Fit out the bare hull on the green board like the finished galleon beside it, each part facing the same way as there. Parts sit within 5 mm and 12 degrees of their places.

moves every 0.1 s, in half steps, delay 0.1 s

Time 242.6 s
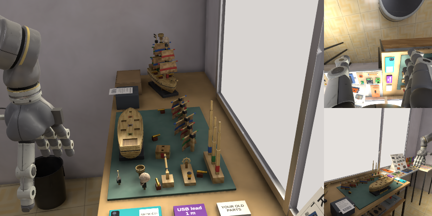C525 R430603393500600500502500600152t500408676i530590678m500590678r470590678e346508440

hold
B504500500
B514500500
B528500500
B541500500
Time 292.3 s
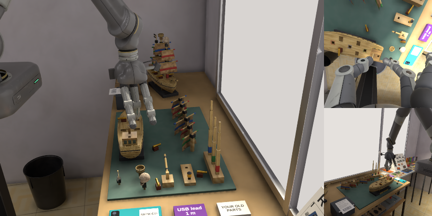C525 R475612483502600496543495410027t500474676i530624657m500524678r470625657e409475511

R589520462500438500500e576524463
R585530459499440498500
R580536457499442498500
R575544454501442497500
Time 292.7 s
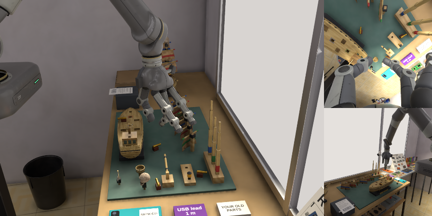C525 R494617475504600496579495439027t500473676i530624657m500524678r470625657e427481503

R570550452501442496500
R562556448501444496500
R554560447501448497500
R540566450501452497500
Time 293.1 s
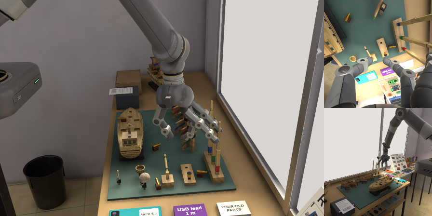C525 R507627465506600498596494474027t500473676i530624657m500524678r470625657e439488492

R527566457501458496500
R514554474501470496500
R504538488499482498500
R501520497499492498500
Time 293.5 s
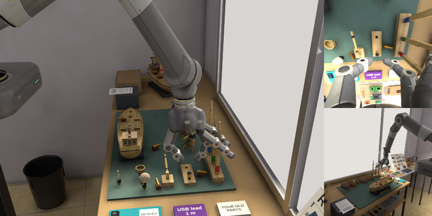C525 R514641456507600501600493505027t500473676i530624657m500524678r470625657e449496480

hold
R497500499500500500500
hold
R500500500
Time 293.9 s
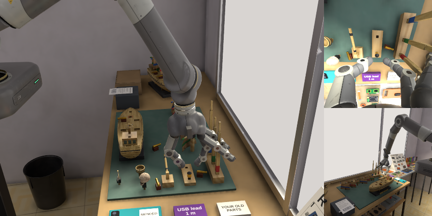C525 R514643456507600501599493509027t500473676i530624657m500524678r470625657e451498479

hold
hold
R500512500e504508505
R500526500e510518503
R500536500e514524497
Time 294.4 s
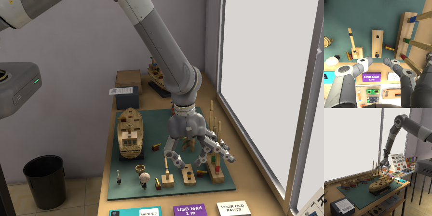C525 R514645456507600501599493509027t500473676i530624657m500524678r470625657e451499479

R500538500e515526495
R500532500e511520496
R500522500e508514497
R500510500e504506499
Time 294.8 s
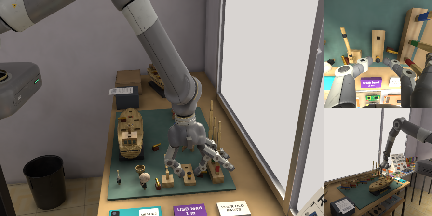C525 R514652456507600501599493509027t500473676i530624657m500524678r470625657e454504478

hold
hold
Rt500503500m500496500
Rt500504500
Rm500495500
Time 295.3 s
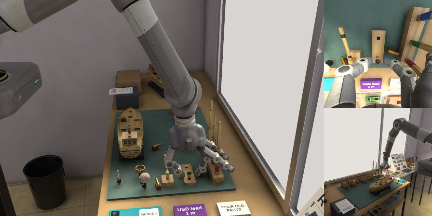C525 R514653456507600501599493509026t500474675i530624657m500524678r470625657e455505478

Rt500504500m500495500
Rt500504500m500495500
Rt500504500m500495500
Rt500504500m500495500
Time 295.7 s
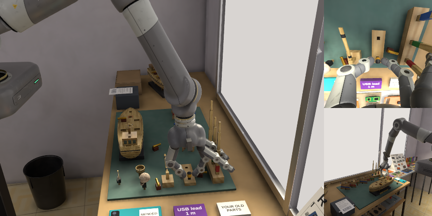C525 R514653456507600501599493509016t500478675i530624657m500518678r470625657e455505478

Rt500504500m500495500
Rt500502499i500500501m500495498r500499501
Rt500507497i500496504m500487494r500494505
Rt500512495i500493506m500479490r500493506
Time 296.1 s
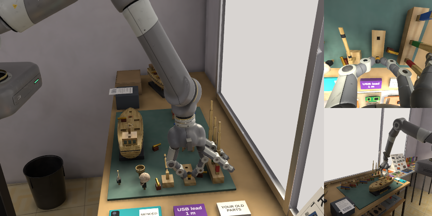C525 R514653456507600501599493509011t500481676i530625657m500515679r470625657e455505478

Rt500514494i500493506m500479490r500493506
Rt500514494i500492506m500479490r500492506
Ri500492506r500492506
Ri500492506r500492506
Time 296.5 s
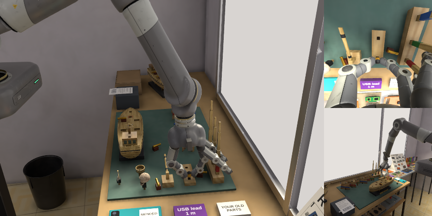C525 R514653456507600501599493509008t500482675i530616664m500513677r470615665e455505478

Ri500492505m500478490r500492505
Ri500492505r500492505
R500498500i500492505
R500486500i500492505r500494503
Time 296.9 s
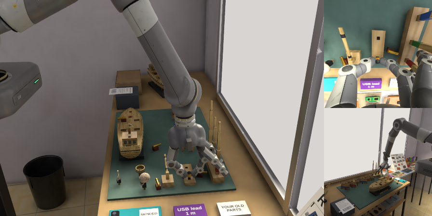C525 R514653456507600501599493509008t500482675i530606671m500513677r470605671e455505478

R498474501
R494466500r500495502
R487462498r500495502
R465460496
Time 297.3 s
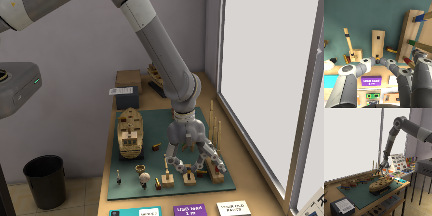C525 R514648456507600501599493509008t500482675i530600675m500513677r470600674e453501479

R444454497r500496502
R427452502
R419452510500500500500
R417456518
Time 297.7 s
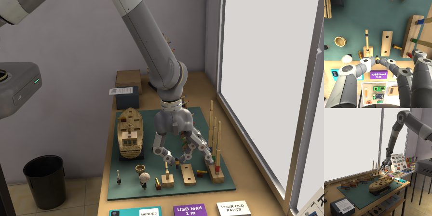C525 R502639456508600501599492509008t500482675i530599675m500513677r470595676e445489478

R419458529
R420460539e438448524
R423462546e436452529
R428466555e437458533
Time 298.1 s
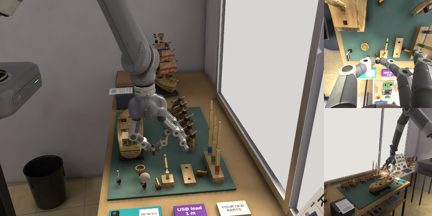C525 R484629461508600501599492509008t500482675i530599675m500513677r470595676e431475479

R435470563e440466534
R447480565e446476534
R458490561e459486534
R473502543e481496526
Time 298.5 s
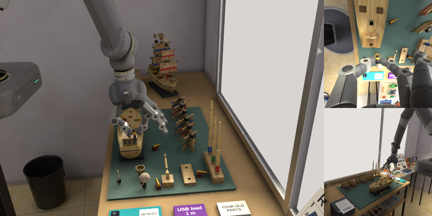C525 R470622474508600501599492509008t500482675i530599675m500513677r470595676e418467486

R486510526
R496508512
R499502504
hold
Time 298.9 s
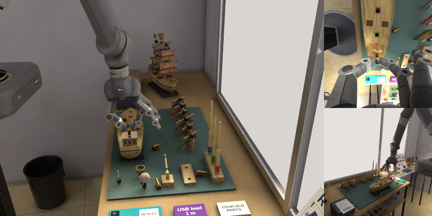C525 R466624481508600500599492509008t500482675i530599675m500513677r470595676e415467490

hold
hold
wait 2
R500506500
R500510500
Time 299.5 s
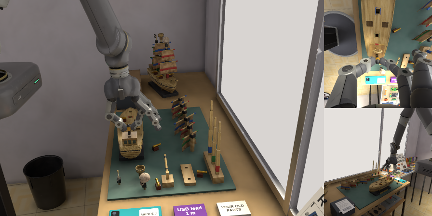C525 R466623481507600501599493509008t500482675i530599675m500513677r470595676e415467490

R502510499
R500510500
R498510501
R499508498
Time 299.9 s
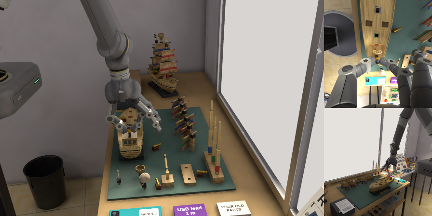C525 R466626481507600501599493509008t500482675i530599675m500513677r470595676e418469489

hold
R500500500
hold
hold
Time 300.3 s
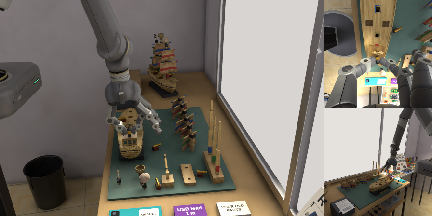C525 R466627481507600501599493509008t500482675i530599675m500513677r470595676e419469489

R500506500
R500510500
hold
hold
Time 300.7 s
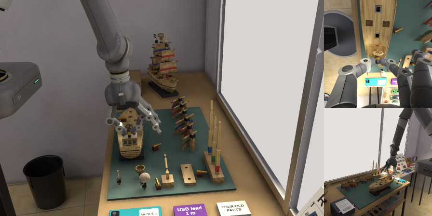C525 R466628481507600501599493509008t500482675i530599675m500513677r470595676e420470489

hold
Rt500507498m500489496
Rt500499500m500499500
Rt500498500m500501500
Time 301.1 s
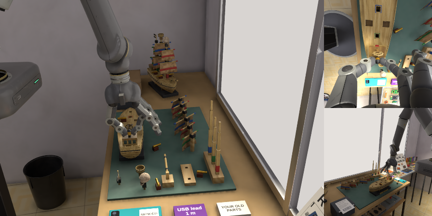C525 R466628481507600501599493509009t500482675i530599675m500514678r470595676e420470489

Rt500497500m500502500
Rt500497499m500503499
Rt500497500m500504500
Ri500503498m500505500r500504498
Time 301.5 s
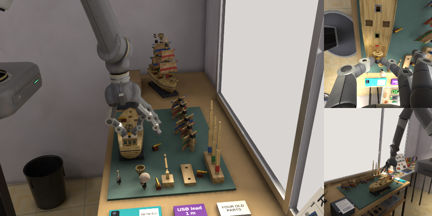C525 R466628481507600501599492509014t500479675i530599675m500516678r470595676e420470489

Ri500514491m500505500r500516491
Rt500499501i500515490r500520488
Rt500499501i500516489m500502500
Rt500499501i500514490r500514490
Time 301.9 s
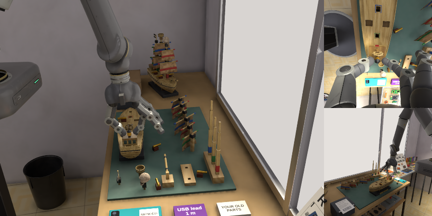C525 R466628481507600501599492509021t500477675i530609669m500521678r470607670e420469489

Ri500510492r500510493
Ri500506495r500508494
R500492500r500505496
R500476500
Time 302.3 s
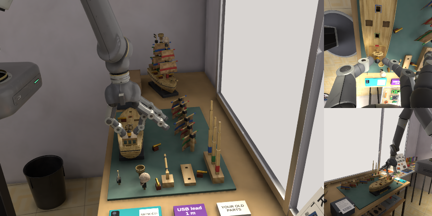C525 R466628481507600501599492509023t500476676i530623659m500522678r470622659e420469489

R500462500502494499500i500501499r500502498
R503454501504486499500
R509456507507470502500t500502499m500498499
R518466515510454503500t500506498i500497503m500493498r500497503
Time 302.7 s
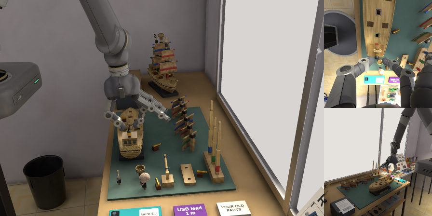C525 R466619482508600503598492517023t500476676i530624657m500522678r470624657e412464485

R527480522512442504500t500502500i500501500m500498500r500500501
R533494529513438506500t500505499i500496503m500494499r500496503e536514475
R537506532513436508500t500498501i500501499m500503502r500501499e550526485
R538514535514436510500i500503498r500503497
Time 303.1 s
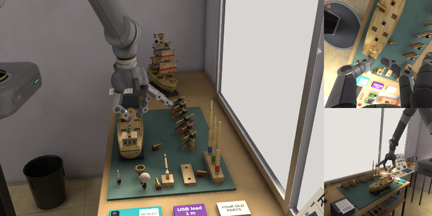C525 R472616487500599514582492557014t500480675i530621660m500517677r470621661e419466479

R540520535512436511500i500503497r500503497
R540526537511436513500i500503497r500505496
R539534539509436514500
R540542537507438513500r500503497
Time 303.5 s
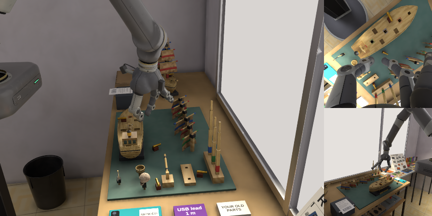C525 R480621496482597518545492589019t500478676i530623658m500520678r470621660e434478479

R538550535505438513500r500503497
R536560536503436514500r500503497e566592532
R531570534503440514500e560600538
R524576527500446513500
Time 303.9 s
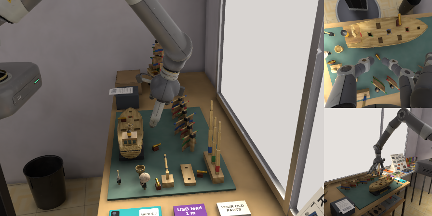C525 R487630502467594510505492600020t500477676i530624657m500520678r470621660e446492483

R517568517499458509500r500505496
R509552507499474504500
R503530501500488500500r500502498
hold
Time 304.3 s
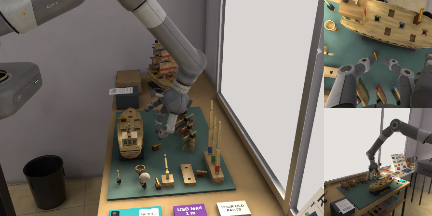C525 R491646506458591497473491596020t500477676i530624657m500520678r470625657e455512490

R498500501
hold
R500500500500500500500
hold
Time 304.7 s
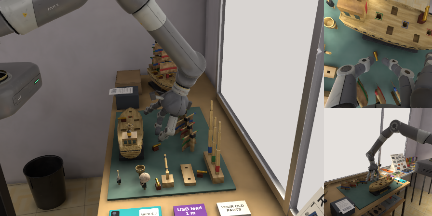C525 R491646506458591496472491596020t500477676i530624657m500520678r470625657e455512490

hold
hold
R500504500499498504500
R500510500499498509500
R500518500497500510500
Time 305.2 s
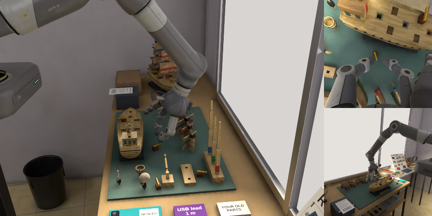C525 R491647506456590496471491595020t500477676i530624657m500520678r470625657e455513490

R497524499499500509500
R497530499500498506500
R499534498
R500530500
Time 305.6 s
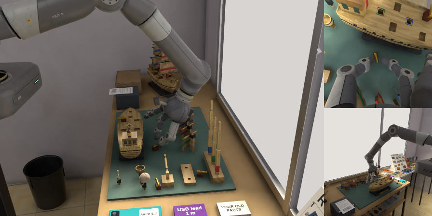C525 R491653506451587495471490595020t500477676i530624657m500520678r470625657e458521490

R500520500
R500510500
hold
hold
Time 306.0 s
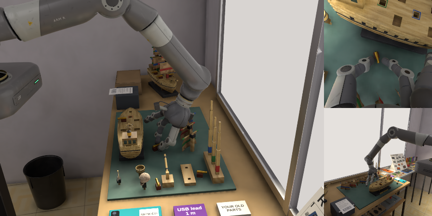C525 R491657506452587495471490595020t500477676i530624657m500520678r470625657e459525490

Rt500504500m500495500
Rt500505500m500494500
Rt500505500
Rt500505500m500494500
Rt500505500m500494500
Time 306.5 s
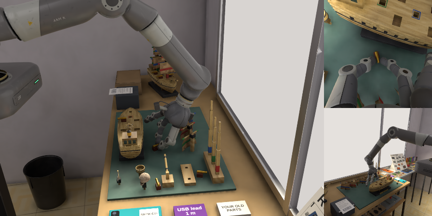C525 R491657506452587495471490595010t500482676i530624657m500515678r470625657e459525490

Rt500505500m500494500
Rt500501500m500498499
Rt500504498i500498502m500492496r500498502
Rt500508496i500493506m500485493r500493506
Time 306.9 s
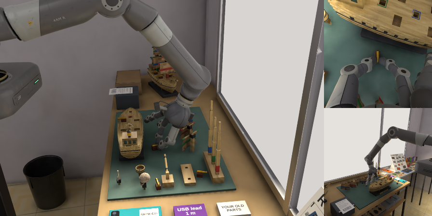C525 R491656506452587495471490595005t500484676i530624657m500512679r470625657e459525490

Rt500512494m500482491r500493506
Rt500511495i500492506m500483492r500492506
Rt500509496i500492506m500485493r500492506
Rt500505498i500492506m500491496r500492506
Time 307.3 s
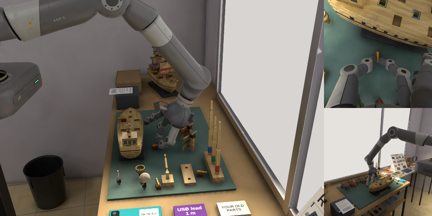C525 R491656506452587495471490595002t500485675i530616664m500511678r470616664e459525490

Ri500492505m500492497r500492505
Rt500505498i500492505r500492505
Ri500492505r500492505
Ri500492504r500492504
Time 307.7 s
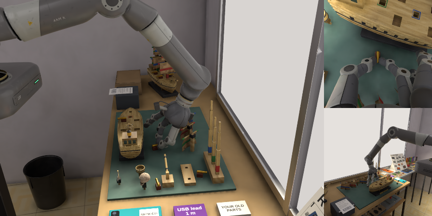C525 R491656506452587495471490595003t500485675i530607670m500511678r470607670e459525490

hold
hold
R500486500i500497501r500497501
R498466501
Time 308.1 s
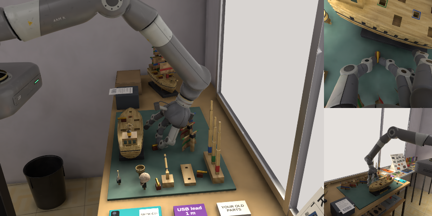C525 R491656506452587495471490595003t500485675i530599674m500511678r470599674e459525490

R497440503499502498500
R494420508501504497500
R487408517503508497500m500491496
R478410522503510497500t500506498i500499501m500490496r500499501e461416499
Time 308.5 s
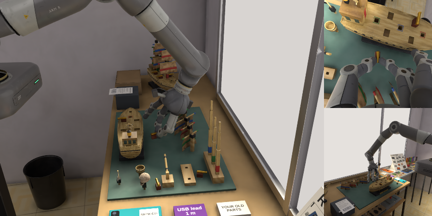C525 R490642508453588496473490596003t500485675i530597675m500511678r470598675e456514489

R467428516504512494500t500507497i500498501m500488495r500498501e459418498
R457452505506516492500t500508497m500486494
R450480484507518491500i500498501r500498501
R448500472507520491500
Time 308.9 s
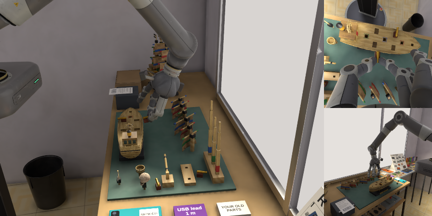C525 R480628509460591506485487598002t500485675i530596676m500511678r470596675e445492486

R460516476506518492500t500505498m500492497
R476522485504512492500
R489516493i500501500r500501500
R497504497500502500500i500502499r500502499
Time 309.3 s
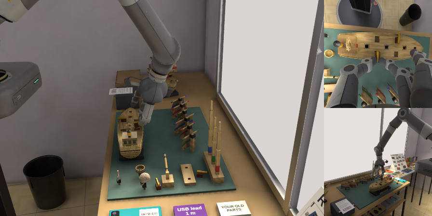C525 R474632506466593512493484599003t500485675i530595676m500511678r470595676e443487481

hold
hold
hold
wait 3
R501500502496500499500
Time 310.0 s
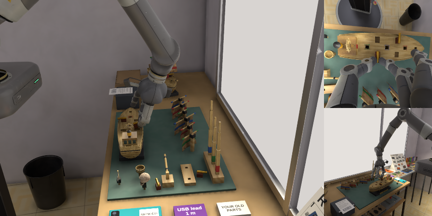C525 R474632506465593512494484599003t500485675i530597675m500511678r470597675e443487482

R499500504491500499500
R499500504489500500500
R501500504489500500500
R501502504489500500500
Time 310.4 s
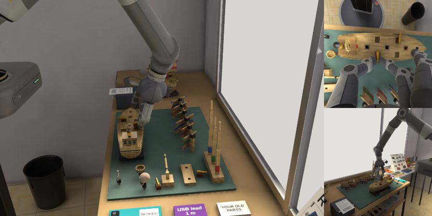C525 R474632506466594507494491599003t500485675i530597675m500511678r470597675e441488486

R501502502489500500500
R499502503491500499500
R501504502
R501506502497500499500
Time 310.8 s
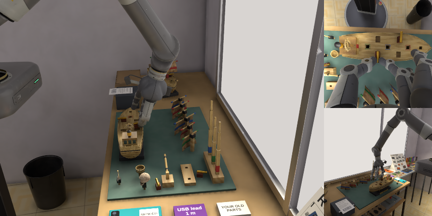C525 R474632507466594501494497600003t500485675i530597675m500511678r470597675e441488490

R501506502
R499506503
R496506499
R497506499
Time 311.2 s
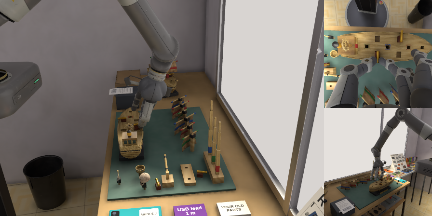C525 R474634507467594499494498600003t500485675i530597675m500511678r470597675e441489491

hold
R500502500
R500502500
hold
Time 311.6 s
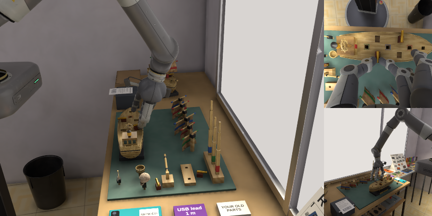C525 R474635507467594499494498600003t500485675i530597675m500511678r470597675e441490491

hold
hold
Rt500502499m500496498
Rt500499500m500499500
